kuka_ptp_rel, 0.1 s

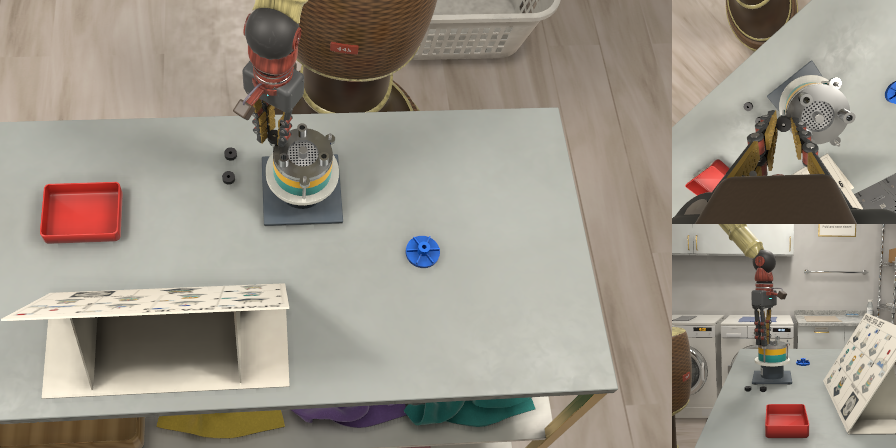R joints 9 9 32 95 0 44 -166, 560 -86 168, 0 0 -100, 39 92 0, 22. Torso joints 260. Base. Camera 1419 79 1522, -46 -2 -89, -14 99 5

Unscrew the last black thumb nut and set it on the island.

PTP_REL {A1 0.09, A2 0.16, A3 -0.08, A4 -0.14, A5 0.25, A6 0.29, A7 -0.16}
GRIP(37.4)
